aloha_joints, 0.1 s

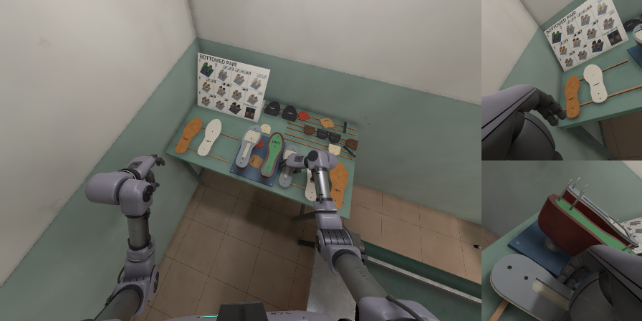R joints 16 13 77 47 -79 -69, 505 -273 832, 0 0 -100, 44 90 0, 53, tips 14 13 124, 24 81 125, 5 82 125, -12 41 57, -27 38 53. L joints 1 15 134 12 -97 10, 430 310 1057, 0 0 -100, -100 0 0, 71, tips 15 -4 124, 24 -90 126, 5 -90 126, -11 -40 66, -27 -38 60. Torso joints 563. Base. Camera 218 -2 1652, 39 -2 -92, -4 -100 0
[0.022, 0.261, 2.340, 0.207, -1.698, 0.183, 0.74, 0.015, -0.004, 0.124, 0.024, -0.090, 0.126, 0.005, -0.090, 0.126, -0.011, -0.040, 0.066, -0.027, -0.038, 0.060, 0.282, 0.224, 1.350, 0.812, -1.383, -1.200, 0.55, 0.014, 0.013, 0.124, 0.024, 0.081, 0.125, 0.005, 0.082, 0.125, -0.012, 0.041, 0.057, -0.027, 0.038, 0.053, 0.563, 0.000, 0.000, 0.000]

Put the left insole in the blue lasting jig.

[0.024, 0.260, 2.340, 0.206, -1.698, 0.182, 0.73, 0.015, -0.004, 0.124, 0.024, -0.090, 0.126, 0.005, -0.090, 0.126, -0.012, -0.041, 0.065, -0.027, -0.038, 0.060, 0.269, 0.252, 1.523, 0.824, -1.495, -1.083, 0.40, 0.020, 0.058, 0.109, 0.022, 0.055, 0.120, 0.005, 0.059, 0.118, -0.011, 0.041, 0.057, -0.027, 0.038, 0.053, 0.563, 0.000, 0.000, 0.000]
